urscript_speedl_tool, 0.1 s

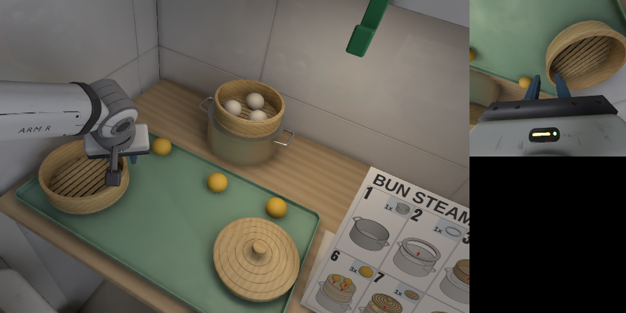R -173 531 475, -10 92 38, -97 0 -25, 30. Camera 1432, 9 72 69, 99 -13 0

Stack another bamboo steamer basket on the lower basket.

speedl(in_tool([0.001, 0.002, 0.040, 0.00, 0.00, 0.00]), a=5)
rq_move(186)
